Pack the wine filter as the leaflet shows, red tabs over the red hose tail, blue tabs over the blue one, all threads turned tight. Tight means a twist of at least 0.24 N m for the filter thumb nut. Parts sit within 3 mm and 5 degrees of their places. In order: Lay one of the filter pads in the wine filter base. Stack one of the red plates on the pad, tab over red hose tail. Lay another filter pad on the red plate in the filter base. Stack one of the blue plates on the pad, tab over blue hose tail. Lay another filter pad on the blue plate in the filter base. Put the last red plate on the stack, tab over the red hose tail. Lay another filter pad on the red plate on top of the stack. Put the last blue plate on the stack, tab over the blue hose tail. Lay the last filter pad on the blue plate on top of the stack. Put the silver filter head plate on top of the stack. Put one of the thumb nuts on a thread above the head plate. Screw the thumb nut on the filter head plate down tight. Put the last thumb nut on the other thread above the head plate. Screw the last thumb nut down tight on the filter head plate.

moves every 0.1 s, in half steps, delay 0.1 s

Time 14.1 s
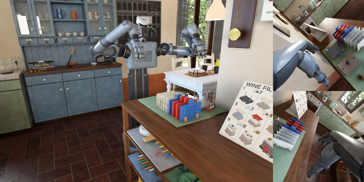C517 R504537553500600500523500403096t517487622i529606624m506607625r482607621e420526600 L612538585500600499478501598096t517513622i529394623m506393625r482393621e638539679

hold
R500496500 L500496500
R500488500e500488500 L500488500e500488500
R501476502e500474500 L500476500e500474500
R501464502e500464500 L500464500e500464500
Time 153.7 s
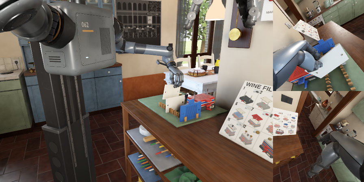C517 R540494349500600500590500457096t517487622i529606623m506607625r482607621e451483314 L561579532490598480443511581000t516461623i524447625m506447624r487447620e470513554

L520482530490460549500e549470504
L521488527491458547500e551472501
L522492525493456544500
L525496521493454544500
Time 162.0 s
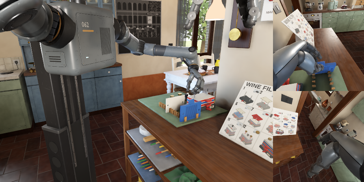C517 R540494349500600500590500457096t517487622i529606623m506607625r482607621e451483314 L576578492456586474444496583017t517470624i525436625m506436624r486436621e501518544

L498524482506520479500
L500514492503510491500
L499506498
hold
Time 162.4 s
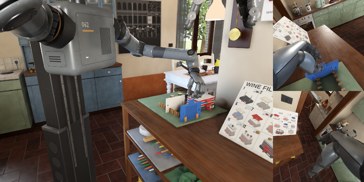C517 R540494349500600500590500457096t517487622i529606623m506607625r482607621e451483314 L576583487469594486458500591017t517470624i525436625m506436624r486436621e501520544

hold
hold
L500504500
L502508499
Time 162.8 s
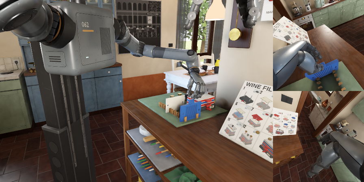C517 R540494349500600500590500457096t517487622i529606623m506607625r482607621e451483314 L576583487469594486458500591017t517470624i525436625m506436624r486436621e501520544

L502510499
L500510500
L500512500
L500512500
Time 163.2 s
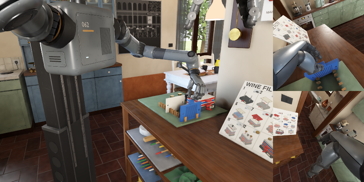C517 R540494349500600500590500457096t517487622i529606623m506607625r482607621e451483314 L576585487469594486458500591017t517470624i525436625m506436624r486436621e501521543

L500510500
L500510500
L500510500
L500512500
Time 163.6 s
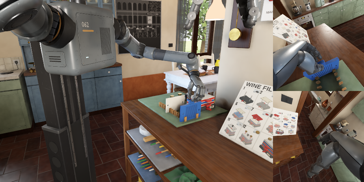C517 R540494349500600500590500457096t517487622i529606623m506607625r482607621e451483314 L576588487469594486458500591017t517470624i525436625m506436624r486436621e501522542

L500512500
L500510500
hold
hold
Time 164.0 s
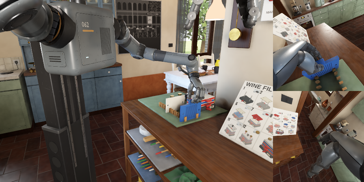C517 R540494349500600500590500457096t517487622i529606623m506607625r482607621e451483314 L576590487469594486458500591017t517470624i525436625m506436624r486436621e502523541

hold
L498500501
Lt500496500i500503500m500503500r500503500
Lt500493500i500505500m500505500r500506500
Lm500505500
Lt500494500i500505500m500505500r501506500
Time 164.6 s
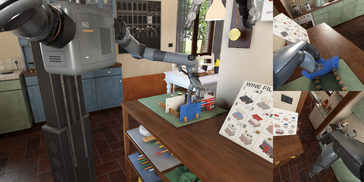C517 R540494349500600500590500457096t517487622i529606623m506607625r482607621e451483314 L576590487469594486458500591010t516466624i525439625m506439625r486440621e501523541

Lt501493498i500504499m500502499r500504500
Lt503479492i499511496m500505497
Lt505467484i499518492m500509495
Lt505465482i498520491m500511495r500506497
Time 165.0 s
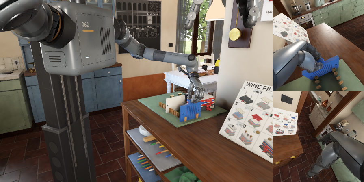C517 R540494349500600500590500457096t517487622i529606623m506607625r482607621e451483314 L576590487469594486458500591007t517464624i525441625m506440625r487444622e501523541

Lt505465482i498521491m500512495r501507497
Li498521490
L500500500
hold
L500498500
L500482500
L500464500500498500500
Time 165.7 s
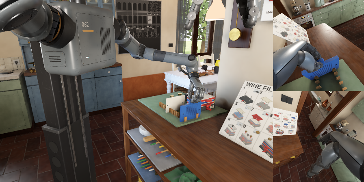C517 R540494349500600500590500457096t517487622i529606623m506607625r482607621e451483314 L576590487469594486458500591005t516463623i525441625m506440625r487444621e501523541

L498448501
L499442503499496504500
L501452504493486513500
L504470505488476523500
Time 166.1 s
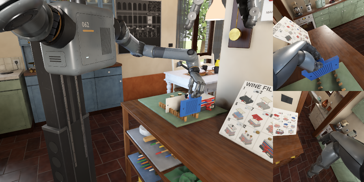C517 R540494349500600500590500457096t517487622i529606623m506607625r482607621e451483314 L576581487468594485456500590005t516463623i525441625m506441625r487445621e501519544

L504480511485466532500e497496503
L505480517483460539500e497496503
L507482523481456541500e495496504
L506486527481454541500
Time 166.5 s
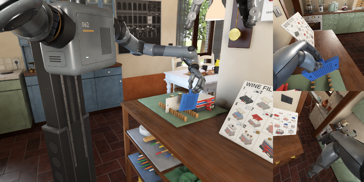C517 R541494349500600500590500457096t517487622i529606623m506607625r482607621e451483314 L577575489454582466437497577005t516463623i525441625m506441625r487445621e500518545

L506488532483454541500
L507492536483456541500
L509496541483454541500
L510498545483454541500
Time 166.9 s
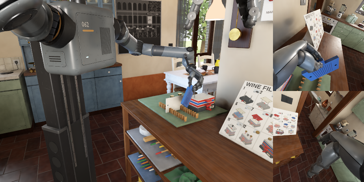C517 R540494349500600500590500457096t517487622i529606623m506607625r482607621e451483314 L578571495448560440417482553005t516463623i525441625m506441625r487445621e498518546

L509500550483454541500
L510502551483454539500
L510502553481454539500
L513504557481454539500e488492508
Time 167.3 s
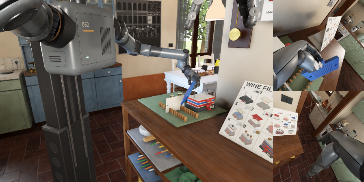C517 R541494349500600500590500457096t517487622i529606623m506607625r482607621e451483314 L581571505459537417412461526005t516463623i525441625m506441625r487445621e494518547

L515506560481454539500
L516508560481454539500
L517510562481454539500
L518510564480452538500
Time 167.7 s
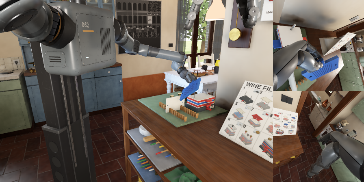C517 R540494349500600500590500457096t517487622i529606623m506607625r482607621e451483314 L585571517483514403422437505005t516463623i525441625m506441625r487445621e491517549

L519512561480454538500
L518514559478454538500
L520514557478454538500
L520516557476454539500e497502499
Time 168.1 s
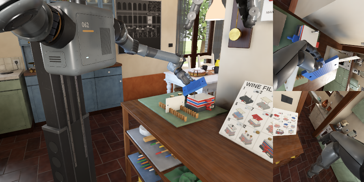C517 R540494349500600500590500457096t517487622i529606623m506607625r482607621e451483314 L590574530516499401444417492005t516463623i525441625m506441625r487445621e490516549

L518518551476454537500
L516522543476454539500
L513524536478456538500e492500502
L510522526480458536500e489500504
